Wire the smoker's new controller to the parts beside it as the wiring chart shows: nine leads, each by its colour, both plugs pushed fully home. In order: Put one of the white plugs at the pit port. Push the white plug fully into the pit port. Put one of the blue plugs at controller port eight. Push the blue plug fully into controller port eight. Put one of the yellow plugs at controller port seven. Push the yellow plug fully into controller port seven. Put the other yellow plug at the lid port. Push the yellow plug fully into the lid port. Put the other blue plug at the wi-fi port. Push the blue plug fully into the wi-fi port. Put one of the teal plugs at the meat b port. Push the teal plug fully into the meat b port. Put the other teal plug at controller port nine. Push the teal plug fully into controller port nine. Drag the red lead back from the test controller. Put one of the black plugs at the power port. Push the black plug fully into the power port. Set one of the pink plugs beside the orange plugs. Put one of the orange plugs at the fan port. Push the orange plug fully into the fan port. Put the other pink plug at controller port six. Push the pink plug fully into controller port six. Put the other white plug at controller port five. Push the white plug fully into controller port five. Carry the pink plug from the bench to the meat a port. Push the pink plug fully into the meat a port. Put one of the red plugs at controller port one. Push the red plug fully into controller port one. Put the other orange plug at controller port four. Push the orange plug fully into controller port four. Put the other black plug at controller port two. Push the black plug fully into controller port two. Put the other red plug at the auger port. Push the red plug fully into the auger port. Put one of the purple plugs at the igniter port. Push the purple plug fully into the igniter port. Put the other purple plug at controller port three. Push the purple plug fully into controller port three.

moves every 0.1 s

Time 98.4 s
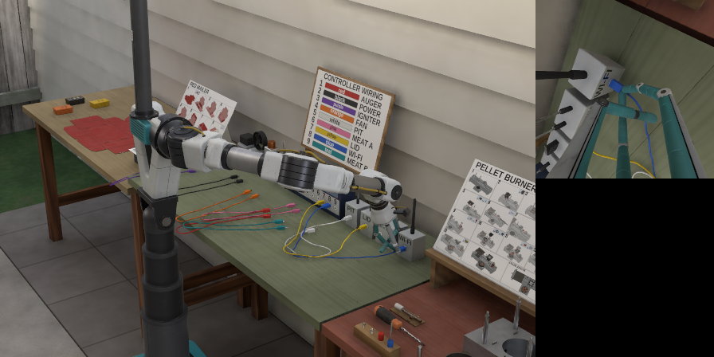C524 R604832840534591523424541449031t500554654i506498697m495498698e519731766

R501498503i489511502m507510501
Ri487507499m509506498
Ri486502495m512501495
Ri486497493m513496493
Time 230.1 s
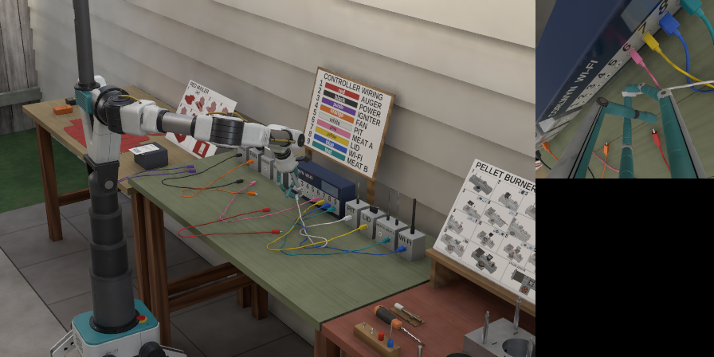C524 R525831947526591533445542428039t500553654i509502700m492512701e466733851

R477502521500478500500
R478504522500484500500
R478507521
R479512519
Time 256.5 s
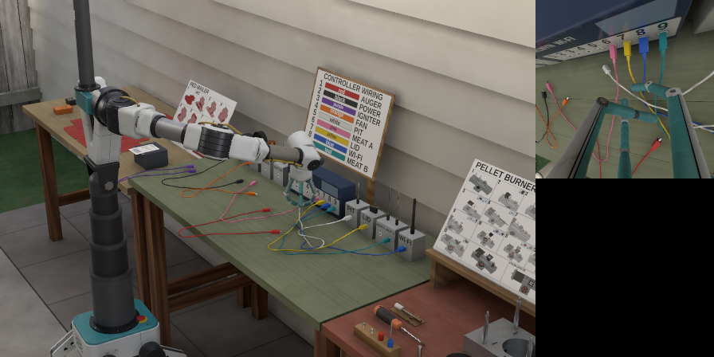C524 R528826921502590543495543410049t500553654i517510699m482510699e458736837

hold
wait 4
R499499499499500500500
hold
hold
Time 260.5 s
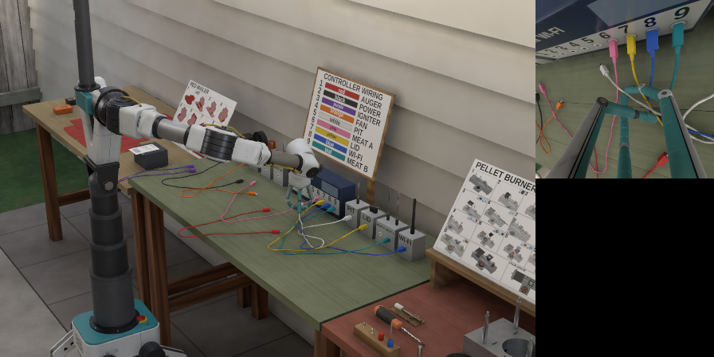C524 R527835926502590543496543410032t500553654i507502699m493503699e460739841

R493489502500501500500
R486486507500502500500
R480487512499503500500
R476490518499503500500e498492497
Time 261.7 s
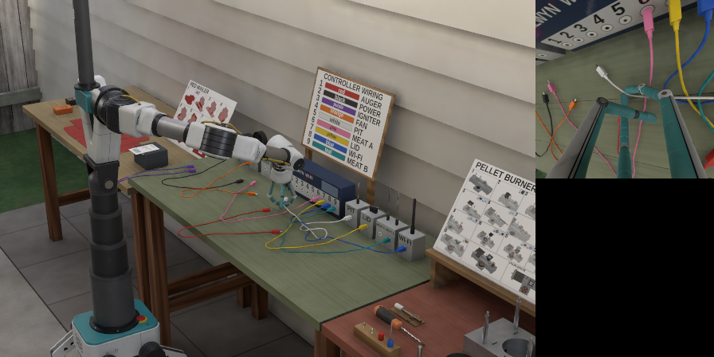C524 R512837938505591542488542410032t500553654i507502699m493503699e460737840

hold
hold
hold
hold
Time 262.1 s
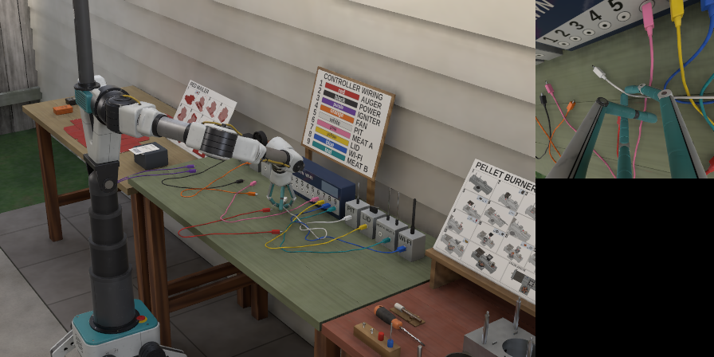C524 R512838938505591542488542410032t500553654i507502699m493503699e460737841

Ri508507500m491506500
hold
hold
hold
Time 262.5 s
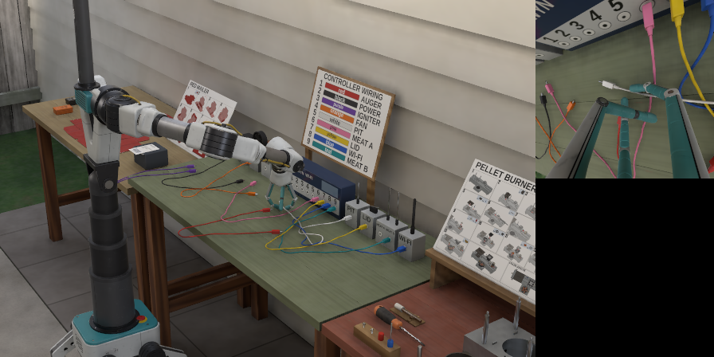C524 R512838938505591542488542410046t500553654i515509699m485508699e460737841

Ri501500500
hold
hold
hold
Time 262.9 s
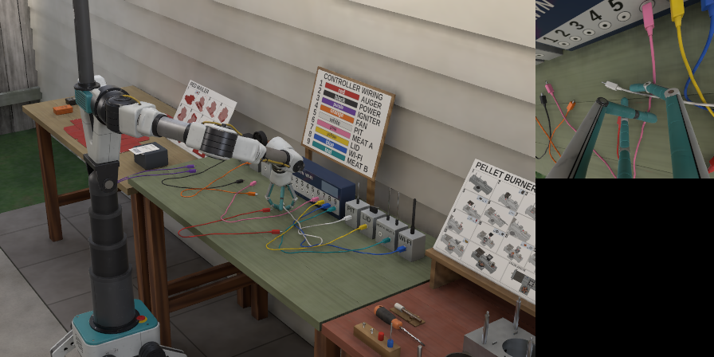C524 R512838938505591542488542410046t500553654i515509699m484509699e460737841

hold
hold
hold
hold
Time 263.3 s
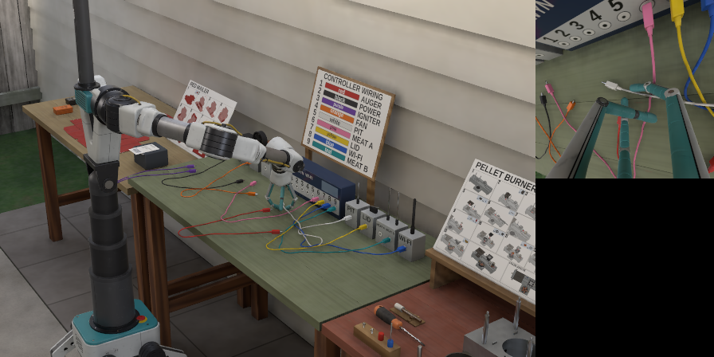C524 R512838938505591542488542410046t500553654i515509699m484509699e460737841

R498496501500498501500
R499493502500496503500
R501489505500492507500
R502487508499488510500
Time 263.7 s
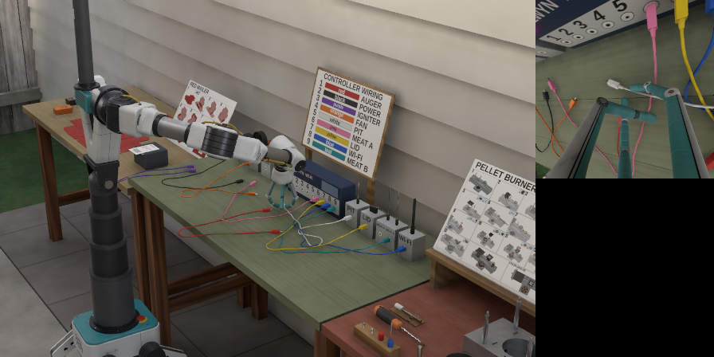C524 R512837938500591542490541409046t500553654i515509699m484509699e461738842

R504488511499485513500
R505491514499483514500
R505495516500483515500
R504499517500483515500
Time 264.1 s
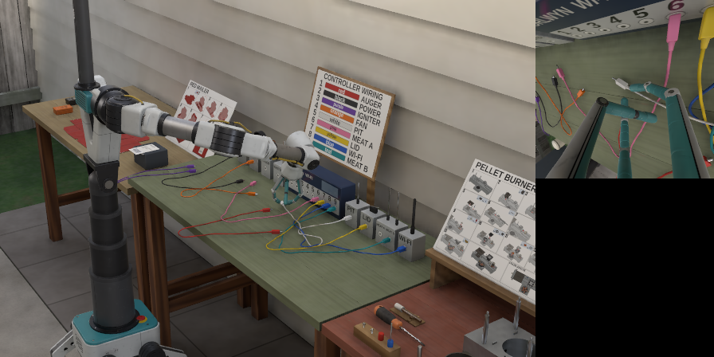C524 R513834942479590539500540408046t500553654i515509699m484509699e466740853

R503503516500485513500
R501506515500488510500
R499509511500492506500
R496511507
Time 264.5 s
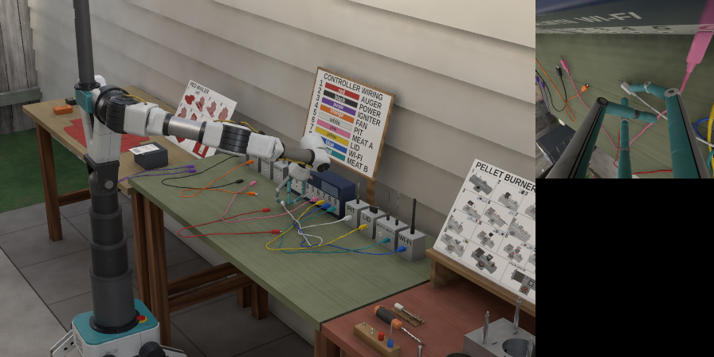C524 R512837946464586535508540409046t500553654i515509699m484509699e470745867

R496509503
R496507501
hold
hold
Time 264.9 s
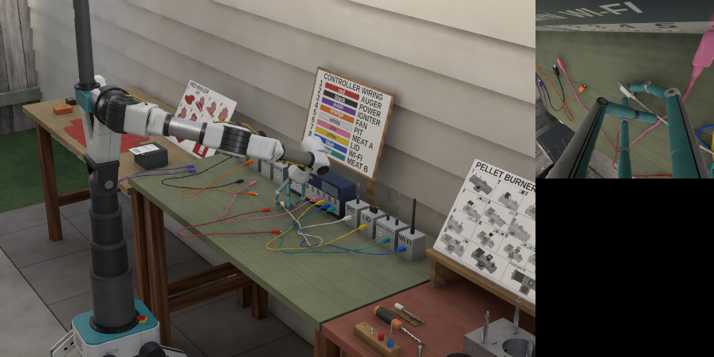C524 R512839946463586535508540409046t500553654i515509699m484509699e470747869

hold
hold
R498499500i500500501
Ri501501501
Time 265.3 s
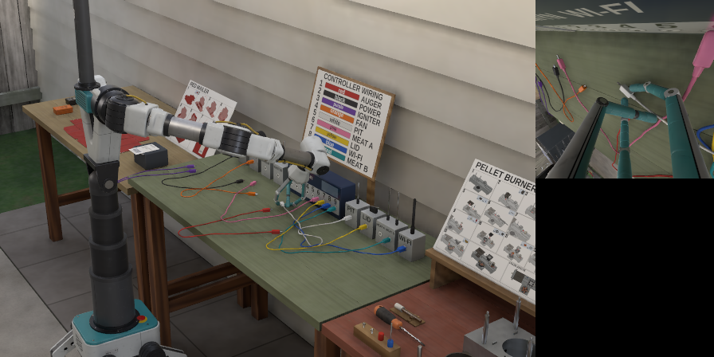C524 R512839947464586535508540409046t500553654i515508699m484509699e470747869

Ri495498501m505497501
Ri495498501
Rm506497501
Rm508497499
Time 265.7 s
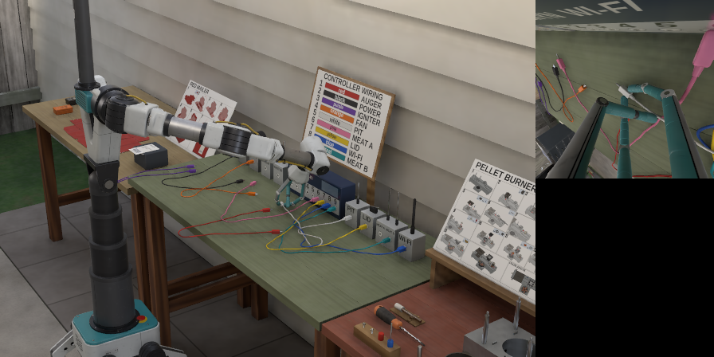C524 R512839946464586535508540409040t500553654i512507701m488506701e470747869

Rm509497498
Rm511497497
Rm512497497
Ri497500500m513497496
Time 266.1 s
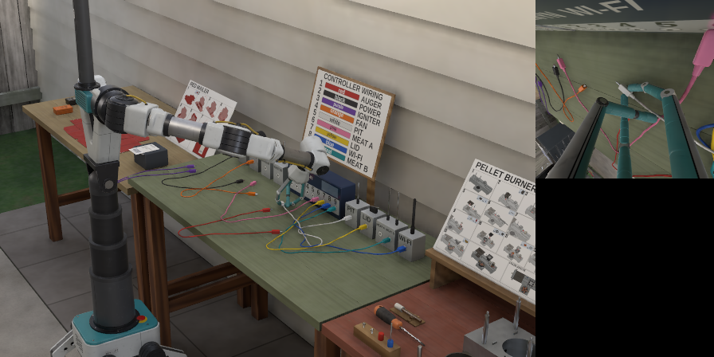C524 R512839946463586535508540409038t500553654i514506701m492504700e470747869

Rm513497496
hold
hold
R499497500500504499500
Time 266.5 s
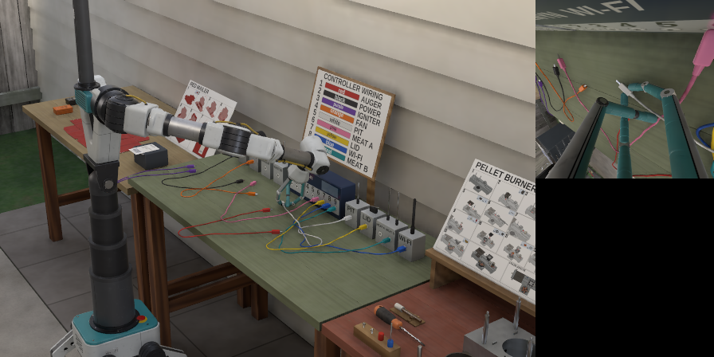C524 R512839946464586535508540409037t500553654i515506702m494502700e470747869

R499494499499508498500
R501490498499514496500e496488477
R502487496499519495500
R503486496499522494500m496503501
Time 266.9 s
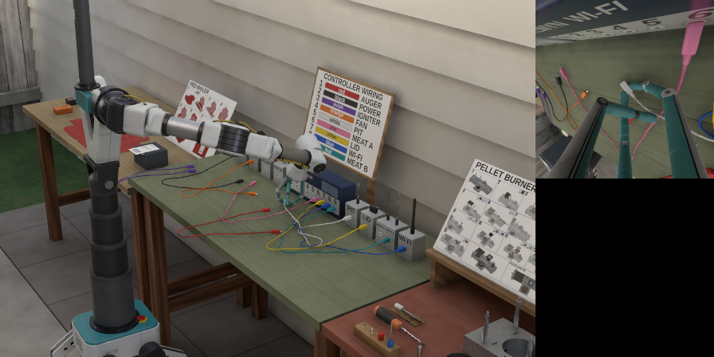C524 R513837946472588538496539408037t500553654i517508703m497501699e469744863

R505486496499523494500i493499499m493506502
R507488497499524494500i494499499m493506502
R509490497499524494500m497505501
R510491497499524494500m503500499
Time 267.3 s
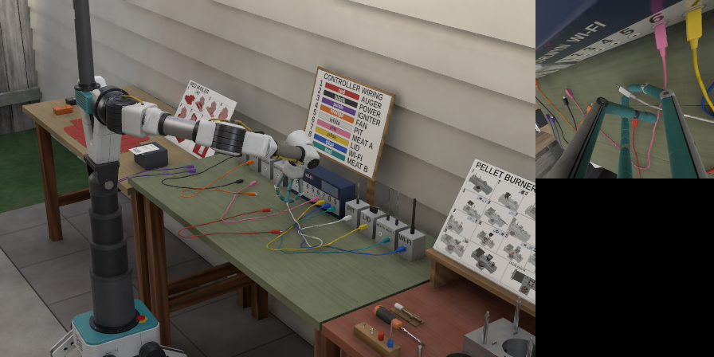C524 R517834945489590542476539411042t500553654i513508702m489508701e467739854

R510493497499524494500m509496497
R510493498499524493500
R511494498499524493500
R511495499499524493500m503497500
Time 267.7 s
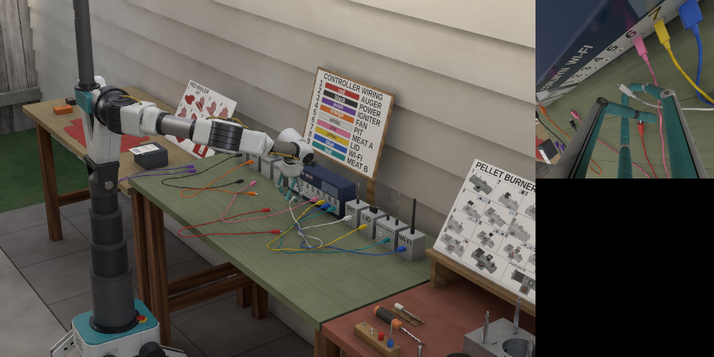C524 R522832944506591542456540420039t500553654i515508703m493504699e464736849

R511496500498524494500m503497500e500483500
R511497501498524494500m504496500e501483503
R511496502498524494500i496500499m506497498
R511497502498524493500m507498498
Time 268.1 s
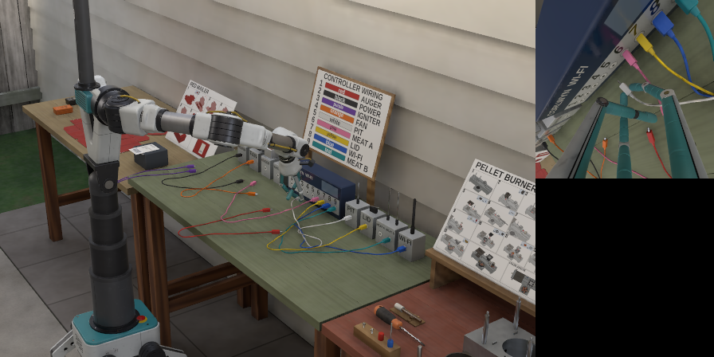C524 R527832944522590537440542432038t500553654i515508703m494501700e465731849

R511498503498525493500m507500497
R509499504498525493500e507493515
R507499504498524494500
R503498504499517495500
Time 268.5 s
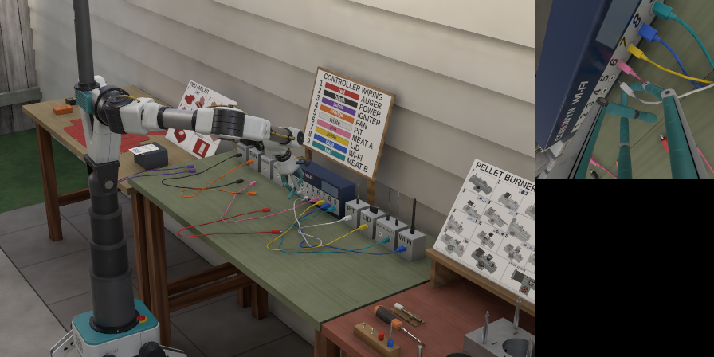C524 R531832944536589527427546449038t500553654i516509703m496502699e466727853

hold
hold
hold
R499499500500501500500
hold
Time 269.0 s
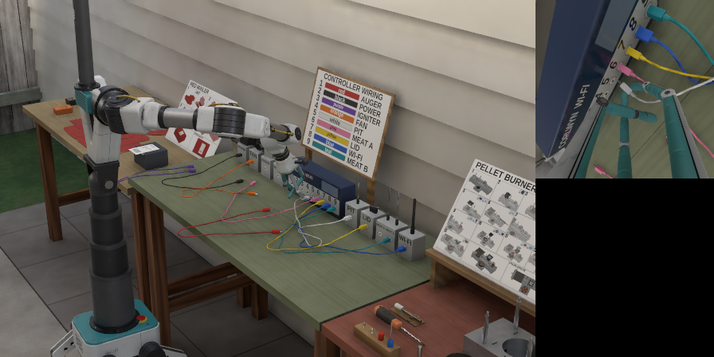C524 R532831944540588525425547453038t500553654i516509703m496502699e467726855

hold
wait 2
R497499500502498496500
R496499500505495492500
R494500499507493489500
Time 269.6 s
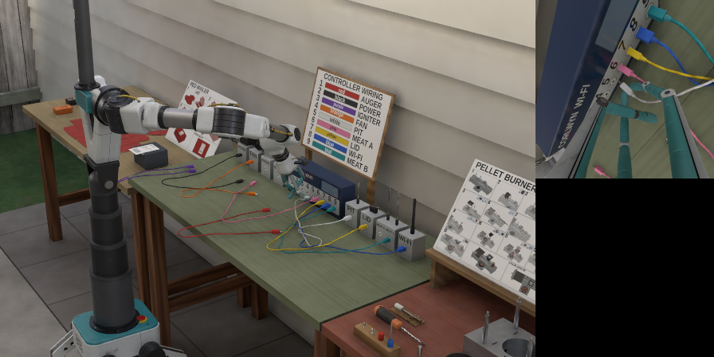C524 R532832944542587527427550453038t500553654i516509703m496502699e467726854

R493500499508493489500
R494499500506495491500
hold
hold
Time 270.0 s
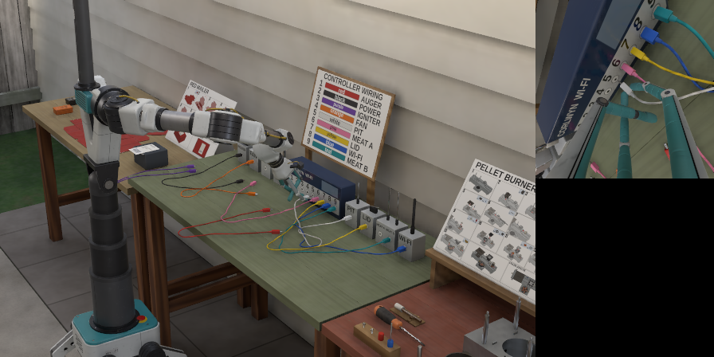C524 R531831945548580536436560452038t500553654i516509703m496502699e464728848

hold
hold
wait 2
R500499501
R502499502
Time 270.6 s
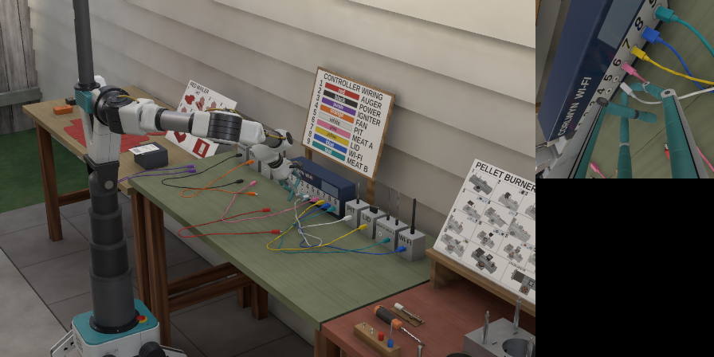C524 R531831945549579536436561452038t500553654i516509703m496502699e464728848

R503499503
R503499504
R503498504
R503498504
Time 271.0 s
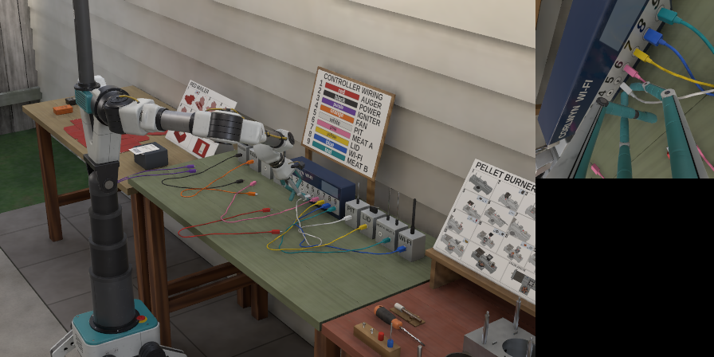C524 R532831945549579536436561452038t500553654i516509703m496502699e465728849

R504498505
R504498505
R504497505
R504497505
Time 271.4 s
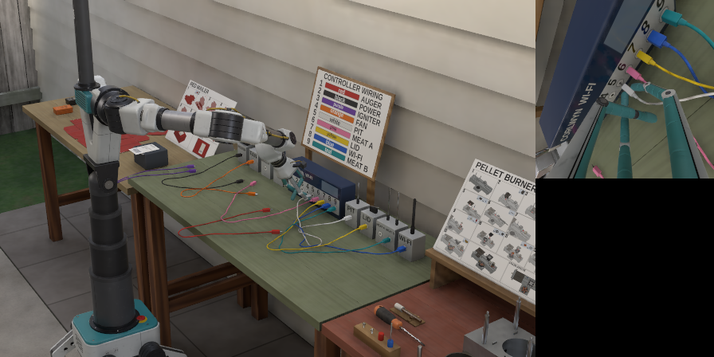C524 R534831947549579536436561452038t500553654i517511703m497502699e465728851

hold
R501498502
R499499501
R498499500
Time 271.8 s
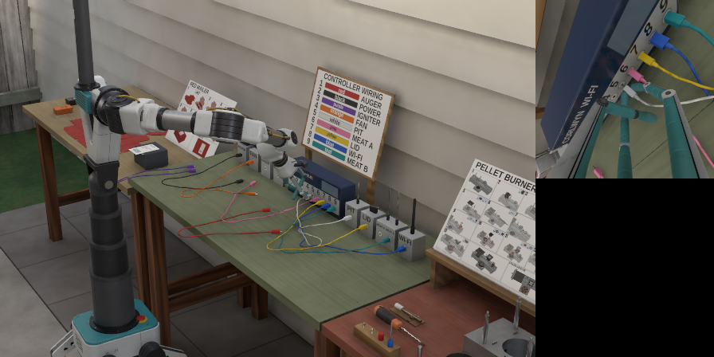C524 R535831947549580536436561452038t500553654i517511703m497502699e466728851

hold
hold
Ri492494497m504498497
Ri489492497
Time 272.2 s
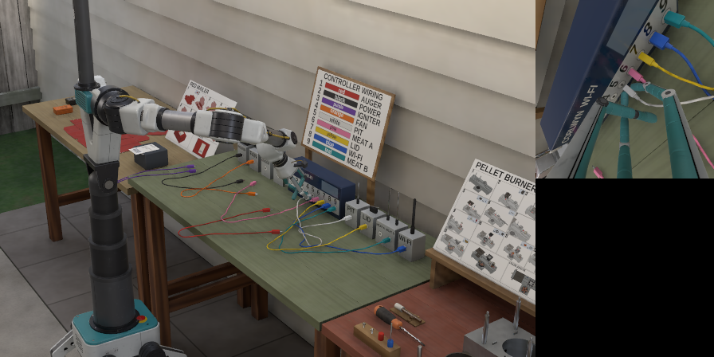C524 R535831947549579536436561452038t500553654i516509703m496501698e466728851

R498499501m505498497
Ri490494497m508498496
Rm511499496
Rm514500495
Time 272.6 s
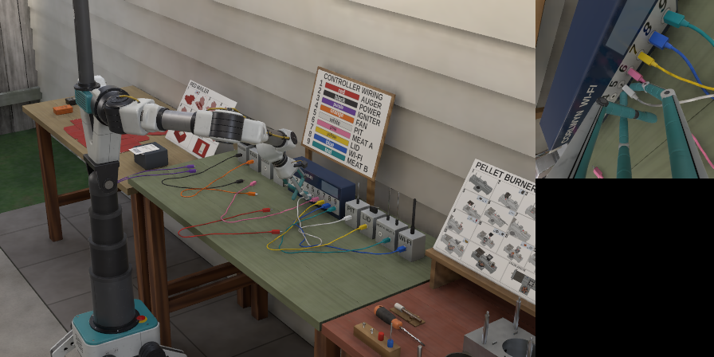C524 R535831947549579536436561452037t500553654i516508703m497499697e466729851

Rm515502495
hold
hold
hold
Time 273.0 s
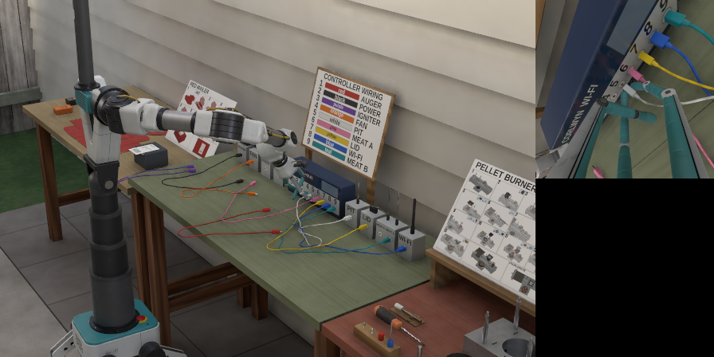C524 R535831947549579536436561452037t500553654i518509703m498500696e466729851

R498499501e501498502
R498500502
R499500503
R500500504
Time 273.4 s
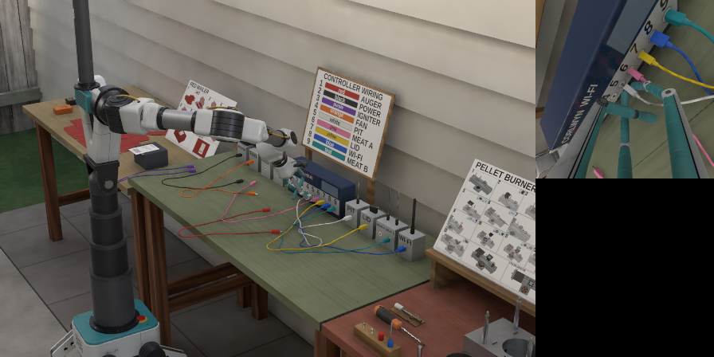C524 R535831947549579536436561452037t500553654i519509703m499501696e466728852

R502499504
R502498504
R503498504m500497500
R503498504m500496500
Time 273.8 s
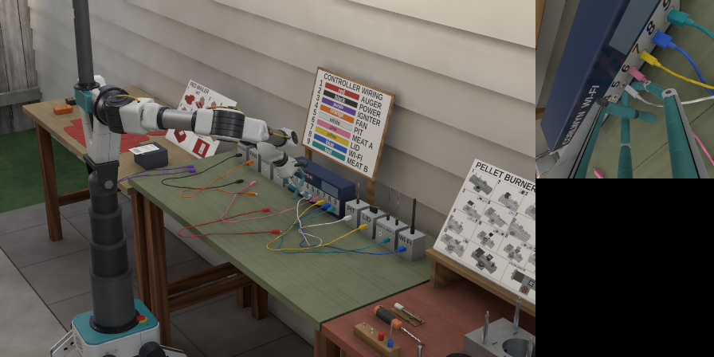C524 R536831948549579536436561452037t500553654i517509703m498501696e466728853

hold
Ri492495498m505500499
Rm505501499
Rm504500499
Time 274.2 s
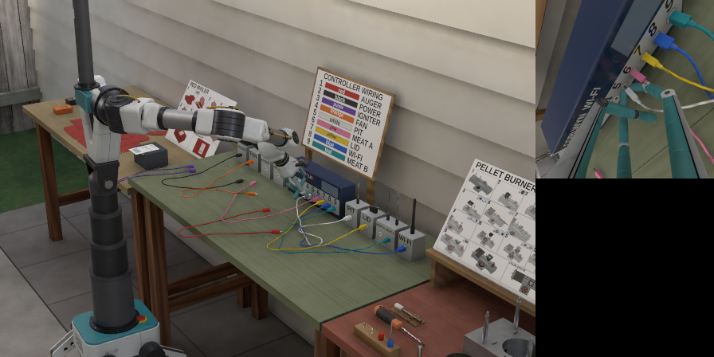C524 R536831949549579536436561452037t500553654i516509703m497499697e467728854

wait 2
R498498501
R497498500
hold
R496498499
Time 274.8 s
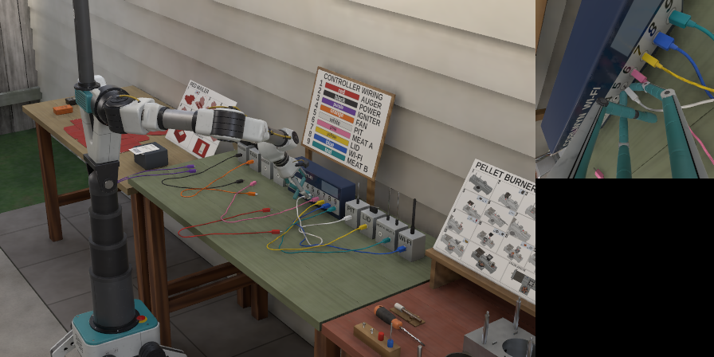C524 R536831948549579536436561452037t500553654i516508703m497499697e466728853

hold
hold
hold
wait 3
R496498500
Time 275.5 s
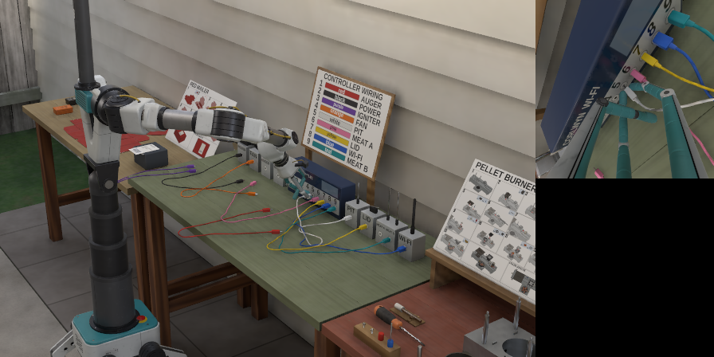C524 R536831948549579536436561452037t500553654i516508703m497498697e466728853

R495498499
hold
hold
R497499500
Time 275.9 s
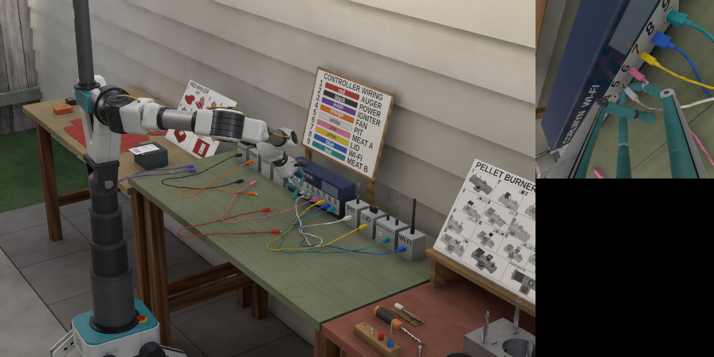C524 R535831948549579536437561452037t500553654i516507703m496498697e466728852

hold
hold
hold
hold
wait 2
